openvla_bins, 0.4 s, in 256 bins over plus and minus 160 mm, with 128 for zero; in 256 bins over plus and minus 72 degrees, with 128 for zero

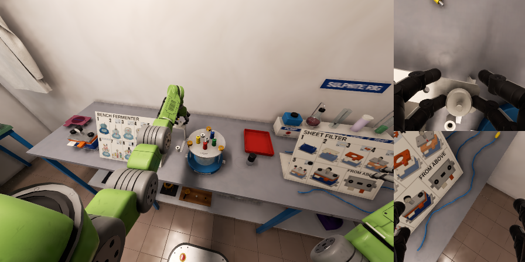R 680 199 440, 53 42 74, 39 65 -65, 126, tips 18 -74 147, 18 74 147, -18 74 147, -18 -74 147. L -105 -67 906, 1 49 87, 100 2 -2, 44, tips 18 30 147, 18 -30 147, -18 -22 147, -18 22 147. Base. Camera 1572, 0 -71 -70

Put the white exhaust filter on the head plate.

128 128 128 128 128 128 255 128 128 128 128 128 128 128 128 128 128 128 128 132 114 110 128 127 127 89 128 128 128 128 128 128 128 128 128 128 128 128 128 128 128
